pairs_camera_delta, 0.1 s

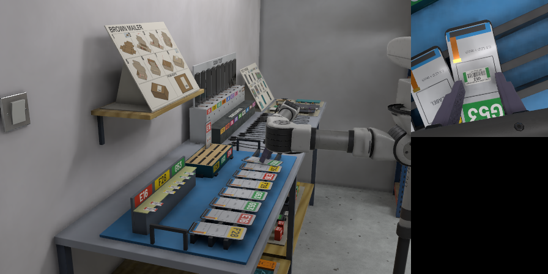R 242 84 1738, -35 83 44, 51 -22 83, 44. Camera 632, -1 -96 -28

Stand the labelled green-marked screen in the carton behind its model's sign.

position x=+2 y=+2 z=+4 rotation rx=+0.2 ry=-0.9 rz=-0.5
